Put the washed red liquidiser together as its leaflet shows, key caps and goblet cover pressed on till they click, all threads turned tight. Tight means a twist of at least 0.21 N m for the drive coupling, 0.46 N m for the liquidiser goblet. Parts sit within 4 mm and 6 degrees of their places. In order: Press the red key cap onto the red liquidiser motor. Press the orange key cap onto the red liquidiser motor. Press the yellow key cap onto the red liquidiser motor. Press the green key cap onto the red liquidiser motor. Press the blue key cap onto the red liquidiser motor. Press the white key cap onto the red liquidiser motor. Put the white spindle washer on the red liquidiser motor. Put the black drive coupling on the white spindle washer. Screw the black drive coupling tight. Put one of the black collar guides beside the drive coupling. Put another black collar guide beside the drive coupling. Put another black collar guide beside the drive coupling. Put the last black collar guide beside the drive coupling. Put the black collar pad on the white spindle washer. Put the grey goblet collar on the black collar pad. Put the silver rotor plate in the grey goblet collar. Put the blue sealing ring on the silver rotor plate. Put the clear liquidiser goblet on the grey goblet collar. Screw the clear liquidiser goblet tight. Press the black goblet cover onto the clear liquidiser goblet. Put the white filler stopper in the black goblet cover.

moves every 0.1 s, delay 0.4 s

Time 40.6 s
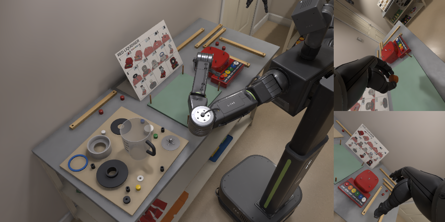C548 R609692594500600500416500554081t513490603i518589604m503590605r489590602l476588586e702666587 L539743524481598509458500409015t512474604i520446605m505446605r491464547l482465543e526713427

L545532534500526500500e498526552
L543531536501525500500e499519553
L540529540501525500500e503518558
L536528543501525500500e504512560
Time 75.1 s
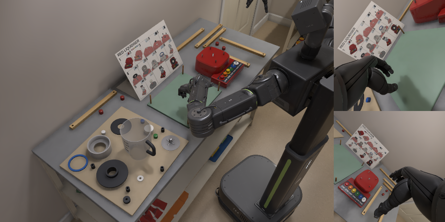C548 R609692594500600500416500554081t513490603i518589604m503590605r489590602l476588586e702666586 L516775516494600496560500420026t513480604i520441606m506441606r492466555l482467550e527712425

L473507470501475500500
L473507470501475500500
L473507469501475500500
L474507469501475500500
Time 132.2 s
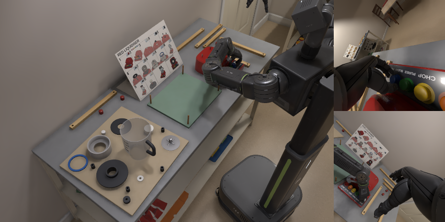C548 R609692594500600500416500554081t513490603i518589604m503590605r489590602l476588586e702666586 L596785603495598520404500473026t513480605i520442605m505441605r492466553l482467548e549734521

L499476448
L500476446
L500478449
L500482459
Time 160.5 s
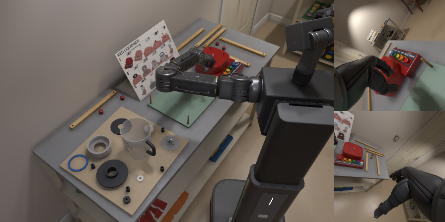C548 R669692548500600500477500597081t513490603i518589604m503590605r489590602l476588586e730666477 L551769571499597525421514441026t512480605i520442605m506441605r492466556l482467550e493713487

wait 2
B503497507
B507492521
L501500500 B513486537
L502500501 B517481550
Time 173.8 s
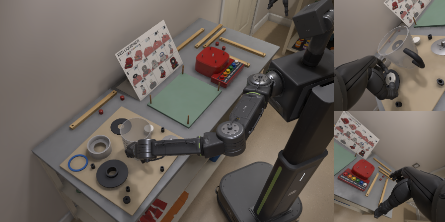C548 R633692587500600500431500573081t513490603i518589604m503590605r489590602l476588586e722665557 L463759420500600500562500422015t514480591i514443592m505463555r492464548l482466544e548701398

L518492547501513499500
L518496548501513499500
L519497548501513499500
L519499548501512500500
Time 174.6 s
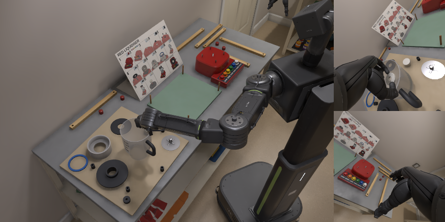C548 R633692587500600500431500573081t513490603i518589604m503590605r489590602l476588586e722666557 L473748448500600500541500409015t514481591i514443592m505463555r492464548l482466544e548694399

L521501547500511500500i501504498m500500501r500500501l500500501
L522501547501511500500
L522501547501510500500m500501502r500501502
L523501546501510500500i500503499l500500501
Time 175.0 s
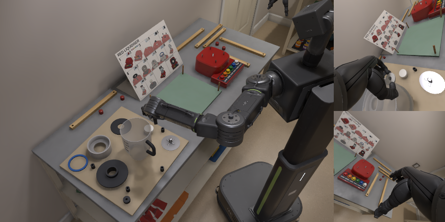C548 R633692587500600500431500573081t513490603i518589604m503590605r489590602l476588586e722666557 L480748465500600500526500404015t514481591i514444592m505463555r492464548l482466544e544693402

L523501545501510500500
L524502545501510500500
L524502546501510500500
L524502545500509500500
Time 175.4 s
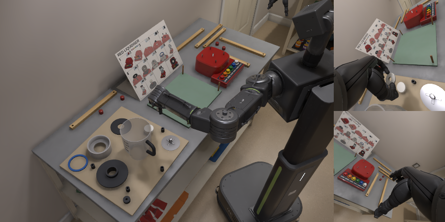C548 R633692588500600500431500573081t513490603i518589604m503590605r489590602l476588586e722666557 L486749478500600500516500401016t514482591i515444592m505463556r492465550l482466545e540692405

L525503545500509500500
L525503545500509500500
L525503545501509500500
L526503545501509500500
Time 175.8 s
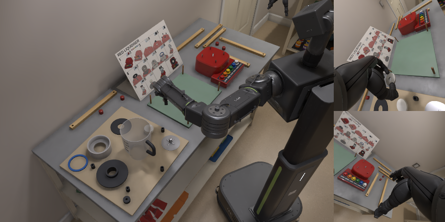C548 R633692588500600500431500573081t513490603i518589604m503590605r489590602l476588586e722666557 L493749493500600500505500400015t514482591i514444592m505464557r492465550l482466546e534693410

L526504544501508500500
L526504544501508500500
L526504544501507500500
L526504544500508500500
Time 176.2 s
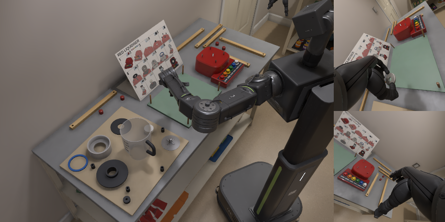C548 R633692588500600500431500573081t513490603i518589604m503590605r489590602l476588586e722666557 L501751508500600499495499400015t514482591i514444592m505464557r492465550l482466546e527695418

L527505543500507500500
L527505544501507500500
L527505543501507500500
L527505543501507500500
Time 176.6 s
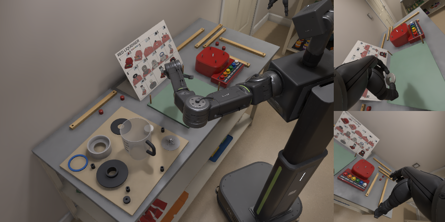C548 R633692588500600500431500573081t513490603i518589604m503590605r489590602l476588586e722666557 L509752522500600500486500401015t514482591i514444592m505464557r492465550l482466546e519700428

L527505543501507501500
L528506543501506501500
L528506543500506501500
L528506543500505500500
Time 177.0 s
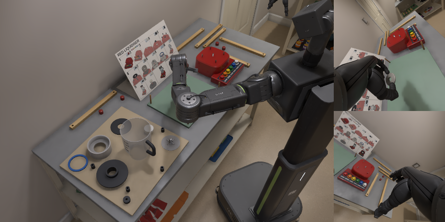C548 R633692588500600500431500573081t513490603i518589604m503590605r489590602l476588586e722666557 L518754538500600500477500403015t514482591i514444592m505464557r492465550l482466546e512710444

L528506543500505500500
L528506543501504500500t500497499i501505498
L528506542501504500500
L528507542501504500500t500497499i501505499m500499499r500499499l501500499
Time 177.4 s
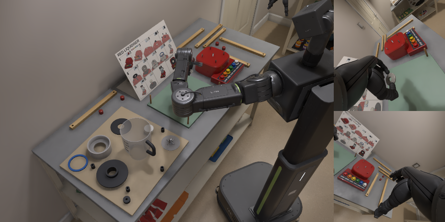C548 R633692588500600500431500573081t513490603i518589604m503590605r489590602l476588586e722666557 L526756551500600500471500404015t514482591i514444592m505464557r492465550l482466546e510716455

L528507542t500497500i500503500m500499498r500499498e510511548
L528507542501503501500t500499501i499498502m500500506r500501505l500502505
L528507542501503501500t501497501
L522506533t501498500i500501500m500500505l500501504
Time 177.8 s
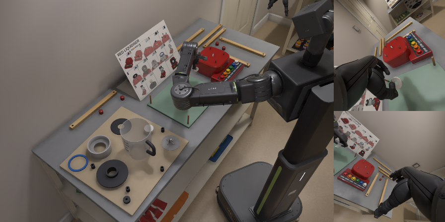C548 R633692588500600500431500573081t513490603i518589604m503590605r489590602l476588586e722666557 L535759566500600499465499406010t514479590i515449590m505463557r492465550l482466546e512724475

L514504520t501497500i500499500m500500502
Lt500498500
hold
hold
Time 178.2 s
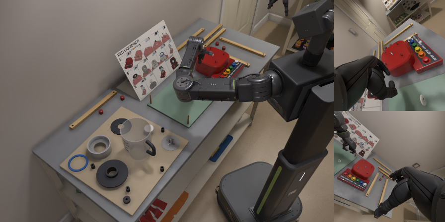C548 R633692588500600500431500573081t513490603i518589604m503590605r489590602l476588586e722666557 L543761578500600500462500407009t514477591i515448592m505464560r492466554l482468549e515726486

hold
hold
L500500498500501500500t499506500i499494500
L499503495500504500500t499511500i499489500
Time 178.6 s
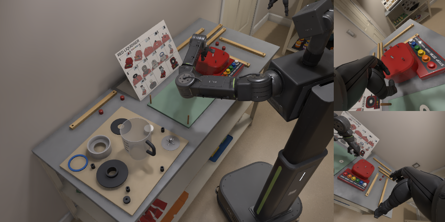C548 R633692588500600500431500573081t513490603i518589604m503590605r489590602l476588586e722666557 L547762584500600500461500408006t515474591i515447592m505464562r492466555l482467550e517727492

L496515489500508500500t498512500i498487500
L493528483500513500500t499509500
L489542478500518500500
L488550475500522500500
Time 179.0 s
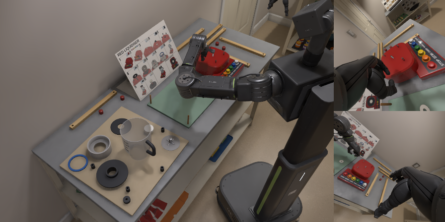C548 R633692588500600500431500573081t513490603i518589604m503590605r489590602l476588586e722666557 L546762584500600500461500408008t514475591i515446592m505464562r492466555l482467550e517727491

L487554473500523500500
L487553473500523500500
L489547476500520500500
L492539480500516500500
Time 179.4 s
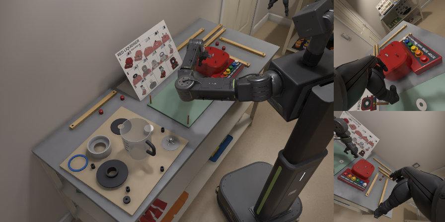C548 R633692588500600500431500573081t513490603i518589604m503590605r489590602l476588586e722666557 L545769580500600500450500413026t513487591i513433592m505464562r492466555l482467550e516730488

L495530487500511500500
L498523493
hold
L500507499
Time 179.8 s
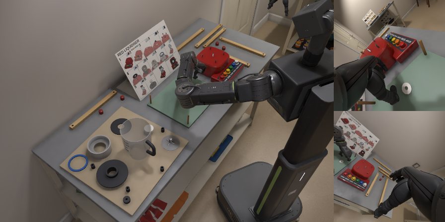C548 R633692588500600500431500573081t513490603i518589604m503590605r489590602l476588586e722666557 L540786571500600500430500428027t513488591i513433592m505464562r492466555l482467550e517736483

hold
L500500499
hold
hold
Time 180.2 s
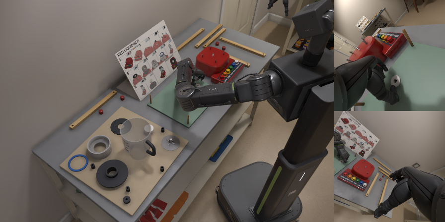C548 R633692588500600500431500573081t513490603i518589604m503590605r489590602l476588586e722666557 L539795568500600500424500435027t513488591i513433592m505464562r492466555l482467550e518739482

hold
L501505500
L502510500
L502515500499500500500
L502515500
L502511499
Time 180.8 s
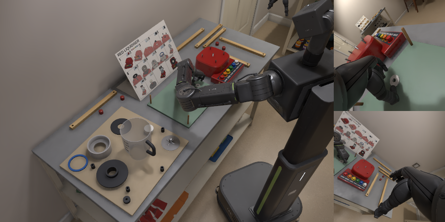C548 R633692588500600500431500573081t513490603i518589604m503590605r489590602l476588586e722666557 L539796568500600500424500435027t513488591i513433592m505464562r492466555l482467550e518739482

L501506499
hold
hold
hold
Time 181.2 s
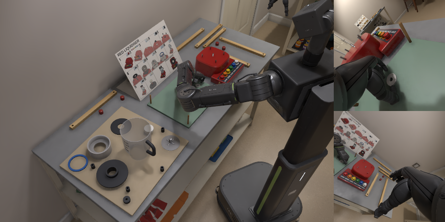C548 R633692588500600500431500573081t513490603i518589604m503590605r489590602l476588586e722666557 L539801569500600499424500435027t513488591i513433592m505464562r492466555l482467550e520741484

Lt500497500i500503500
Lt501491500i501508501
Lt501488500i501512501
Li501512501
Li501505500
Lt500503500i500501499
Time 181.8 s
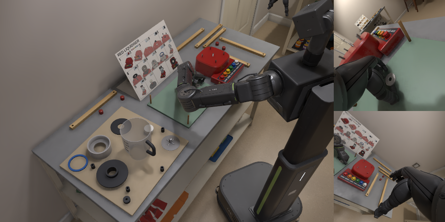C548 R633692588500600500431500573081t513490603i518589604m503590605r489590602l476588586e722666557 L539801569500600500424500435026t513487591i513433591m505464562r492466555l482467550e520742484

Lt500504499i501504498m500500498r500500498l500499499
Lm500500497l501500498
Lt500499499i501506499r500500497l501500498
L500498498t500497499m500500497l501500498
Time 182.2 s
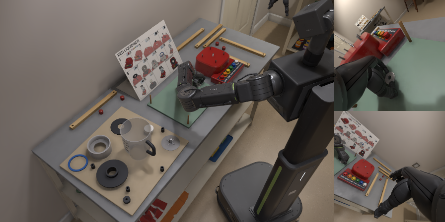C548 R634692588500600500431500573081t513490603i518589604m503590605r489590602l476588586e722666557 L539801569500600500424500435014t514479591i514440592m505464562r492466555l482467550e520742484

L500495498t500496499m500500497r500500498l500500498
L500492499t500496499i500504500r500500498l500500498
L500489499t500498500i500504500m500500498r500500498
L501487499t500499500m500499499r500499499l500499499e496492500
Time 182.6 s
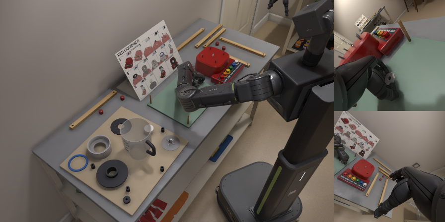C548 R633692588500600500431500573081t513490603i518589604m503590605r489590602l476588586e722666557 L539801569500600499424500435016t514482590i515443591m505464560r492466553l483467548e520742484

L501486499
Lt500499499
Lm500500501
hold
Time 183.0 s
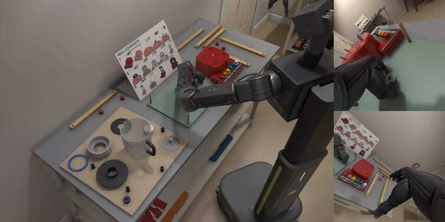C548 R633692588500600500431500573081t513490603i518589604m503590605r489590602l476588586e722666557 L539799569500600499424500435014t514480591i514443592m505464557r492466551l482467546e519741483

hold
L500494500
L501489500
L502483503500498500500
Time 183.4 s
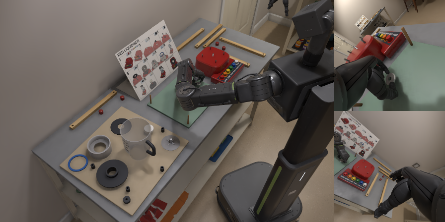C548 R633692588500600500431500573081t513490603i518589604m503590605r489590602l476588586e722666557 L539796569500600499424500435015t514481591i514443592m505463556r492466550l482466545e518739483

L504479507500497500500
L507474513500494500500
L510470518500493500500
L512466523501491500500
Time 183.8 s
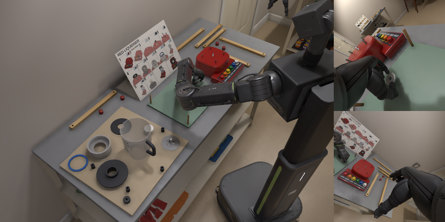C548 R633692588500600500431500573081t513490603i518589604m503590605r489590602l476588586e722666557 L539794569500600499424500435015t514481591i514443592m505463557r492466550l482466545e518738483

L514464526501490500500i501504498
L515464529501490500500
L516466532500490500500m500500499
L518470535500490500500t500498499
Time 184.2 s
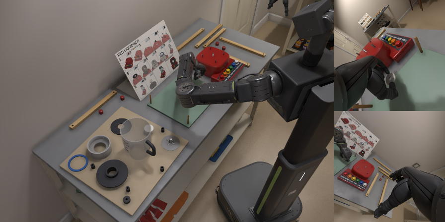C548 R633692588500600500431500573081t513490603i518589604m503590605r489590602l476588586e722666557 L541786573500600499428499431015t514481591i514443592m505463557r492466550l482466545e517736485

L520475537500489500500
L523481538501489500500r499499499
L526486538501489501500t500497498m500500499l500500499
L527491539501490501500i500505498e521493537
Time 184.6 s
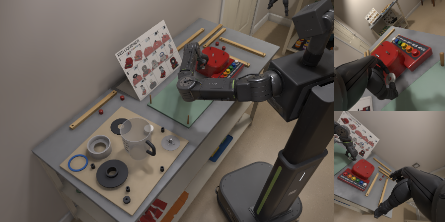C548 R633692588500600500431500573081t513490603i518589604m503590605r489590602l476588586e722666557 L546774584500600499437500422015t514481591i514443592m505463556r492466550l482466545e520732495

L528494539501490501500m500500499r500500499
L526496536501490500500t500498499m500500499l500499499
L524497533501491500500
L519498526501493500500
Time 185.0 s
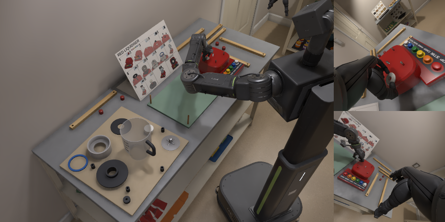C548 R633692588500600500431500573081t513490603i518589604m503590605r489590602l476588586e722666557 L554769597500600499447499415015t514480591i514443592m505463555r491465549l482466545e525731506

L514501520500495500500
L509506511
L504509505501498501500
L501508501501499501500
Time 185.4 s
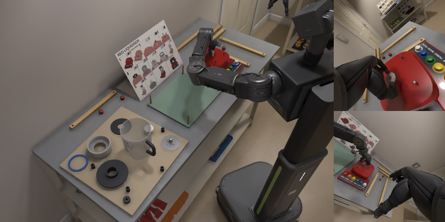C548 R633692588500600500431500573081t513490603i518589604m503590605r489590602l476588586e722666557 L562768608500600499456500410015t514480591i514443592m505463555r492465549l482465544e533729516

hold
hold
hold
hold
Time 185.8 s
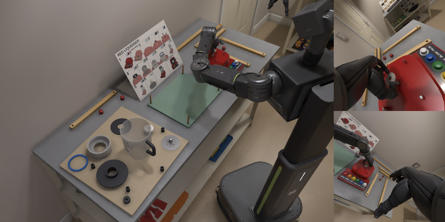C548 R633692588500600500431500573081t513490603i518589604m503590605r489590602l476588586e722666557 L564770611500600499458499409015t514480591i514443592m505463555r492465549l482465544e536729519

hold
hold
L500499498
hold
L499499498
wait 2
L500500498
hold
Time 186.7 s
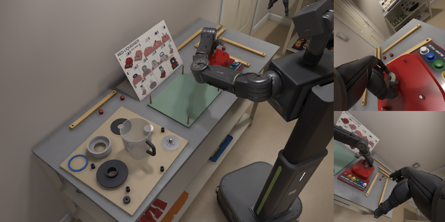C548 R633692588500600500431500573081t513490603i518589604m503590605r489590602l476588586e722666557 L564771611500600500458500409015t514480591i514443592m505463555r492465549l482465544e536730519

hold
L500503498501500500500
L500507498502500500500
L500509498
L500510499
L500510499
L500511499
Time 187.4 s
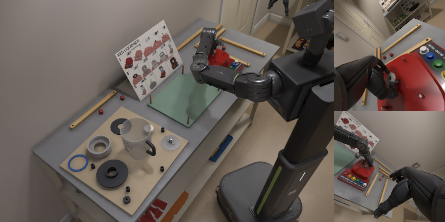C548 R633692588500600500431500573081t513490603i518589604m503590605r489590602l476588586e722666557 L564771611500600500458500409015t514480591i514443592m505463555r492465549l482465544e535730518

L500511499499500500500
L500511498
L501508498
L500505498499500500500
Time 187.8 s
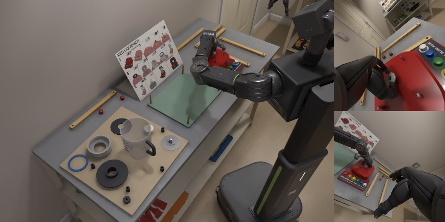C548 R633692588500600500431500573081t513490603i518589604m503590605r489590602l476588586e722666557 L564775611500600501458501409015t514480591i514443592m505463555r492465549l482465544e536732518

hold
L500500499
hold
hold
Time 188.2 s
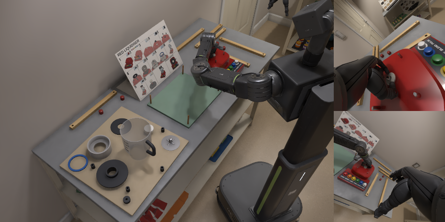C548 R633692588500600500431500573081t513490603i518589604m503590605r489590602l476588586e722666557 L564778611500600500458500409015t514480591i514443592m505463555r492465549l482465544e536734518

Lt500499499i501503499
Lt500499500i500500501
Lt500501500i500499500
Lt500502500i500498500
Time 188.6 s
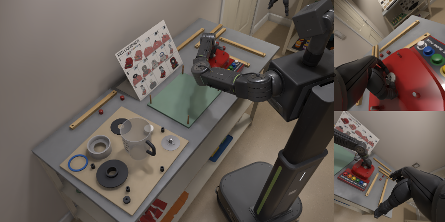C548 R633692588500600500431500573081t513490603i518589604m503590605r489590602l476588586e722666557 L564778611500600500458499409015t514480591i514443592m505463555r492465549l482465544e537734518

Lt499503500i499497500
Lt499505500i499494500m500500502r500500502l500500501
Lt499505500i499493500m500501505r500502503l500501503
Lm500500505r500502503
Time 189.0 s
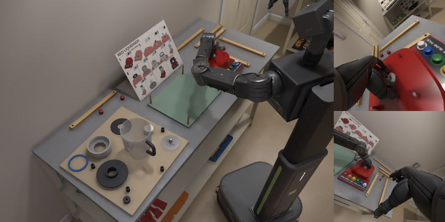C548 R633692588500600500431500573081t513490603i518589604m503590605r489590602l476588586e722666557 L564779611500600499458499409016t514481591i514442592m505463555r492465549l482465544e537734518

Lm500500505r500502503l501501504
Lr500500502l501501502
L500495499m500500502r500500502l501501502
L500488499m500500501l500500501
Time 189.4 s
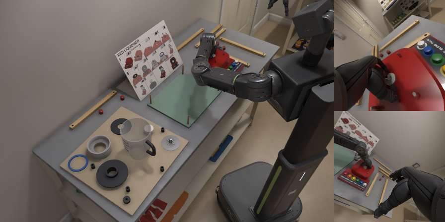C548 R633692588500600500431500573081t513490603i518589604m503590605r489590602l476588586e722666557 L564779611500600499458499409024t513486591i513436592m505464558r492466551l482466546e537734518

L500479499r500500501l500500501
L500471499r500499501l500500501
L500469498
L500471498i500500499r500499501
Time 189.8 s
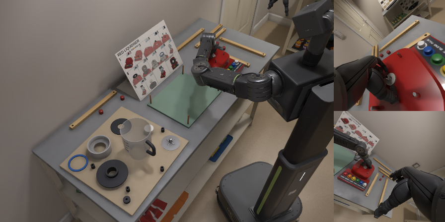C548 R633692588500600500431500573081t513490603i518589604m503590605r489590602l476588586e722666557 L564777611500600499458499409026t513487591i513434592m505463562r492467554l482467549e537733518

L500478498
hold
hold
hold
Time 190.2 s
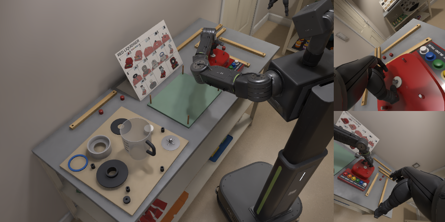C548 R633692588500600500431500573081t513490603i518589604m503590605r489590602l476588586e722666557 L564770611500600500458500409026t513487591i513434592m505463562r492466555l482467550e536730518

hold
Li500500501
L500499499t500501503i500498505m500500504
Lt501507509i501490511m499497519
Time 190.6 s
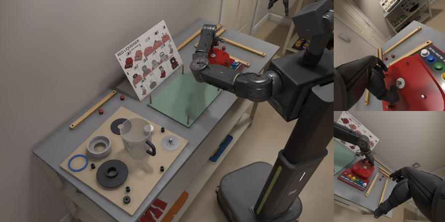C548 R633692588500600500431500573081t513490603i518589604m503590605r489590602l476588586e722666557 L564766611500600499458499409026t513487591i513434591m505463562r492466555l482467550e535728519

Lt501515512i502482512m499477536
Lt501520509i504481507m500456537
Lt500516504i505491503m501453523
Lt498509500i505496500m501468507
Li503499500m501485500
hold
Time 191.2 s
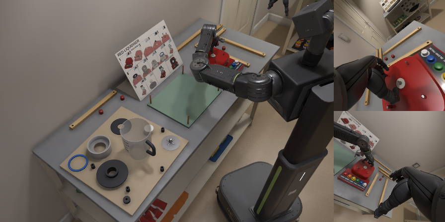C548 R633692588500600500431500573081t513490603i518589604m503590605r489590602l476588586e722666557 L564766611500600499458499409040t514494600i514423602m504460582r492466555l482467550e535728519

hold
L498496495500499500500t500493501i500503501m500503500e496496496
L494493489500498500500t500488501i500509501m500509500
L485491477500495500500t500485501i500512501m500512500
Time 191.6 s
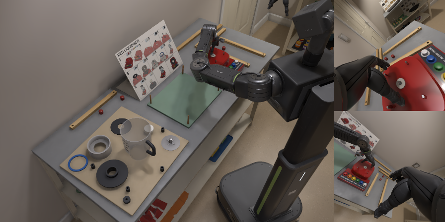C548 R633692588500600500431500573081t513490603i518589604m503590605r489590602l476588586e722666557 L564765611500600499458499409080t513510603i519412605m505413605r492466555l482467550e535728519

L475491463500492500500t500488500i500511500m500512500
L466490451500488500500t500495500i500510499m500512500
L460489443500486500500t500495500i500504500m500505500
L458489439500485499500i500504500m500505500
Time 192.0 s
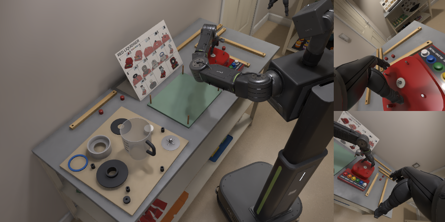C548 R633692588500600500431500573081t513490603i518589604m503590605r489590602l476588586e722666557 L563764610500600500459500409071t513501605i520418606m505417605r492466555l482467550e532727516

L457489437499485499500t500495500i500501500m500501500
L457489436499485500500t500492500i500503500m500503500r500500498l500500498e472487434
L457489436499485500500t500500499i501500500m500501500r500501500l500500501
L458489436499485500500t500502500i500501500m500501500r500500501l500500501
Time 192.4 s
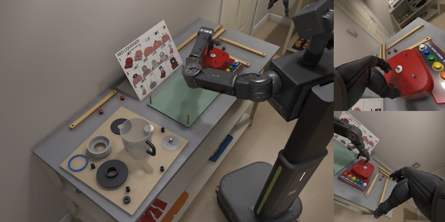C548 R633692588500600500431500573081t513490603i518589604m503590605r489590602l476588586e722666557 L552761595499600500471500404051t513492605i520428605m505429605r492466555l482467550e520727500

L459489436499484500500i500501500r500500501
L459488435499484500500
L460487435499483500500
L460488435499483500500
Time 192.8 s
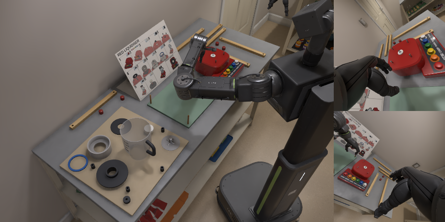C548 R633692588500600500431500573081t513490603i518589604m503590605r489590602l476588586e722666557 L540758578500600501486501401043t513487605i520430605m505431605r492466554l482467549e513724484

L461487435499483500500
L461487434499482500500
L462487434499482500500
L463487434499481500500
